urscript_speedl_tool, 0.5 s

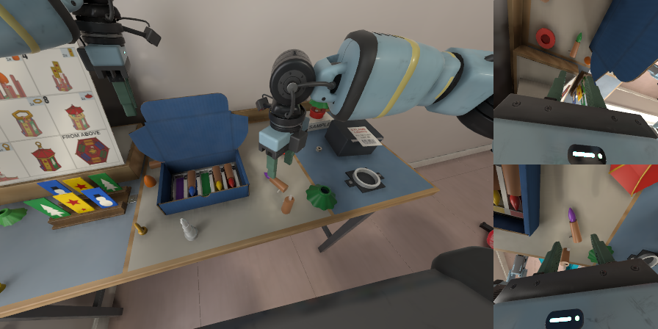R 85 314 276, 6 100 -6, 72 0 69, 56. L -272 196 359, -7 99 -13, 43 -9 -90, 36. Base. Camera 394, 0 74 67, 100 0 0

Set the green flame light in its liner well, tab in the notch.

speedl(in_tool([0.000, 0.000, 0.000, 0.00, 0.00, 0.00]), a=5) # right
rq_move(126) # right
speedl(in_tool([0.047, -0.023, 0.190, -0.21, 0.04, 0.25]), a=5) # left
rq_move(152) # left
set_base([0.000, 0.000, 0.000])
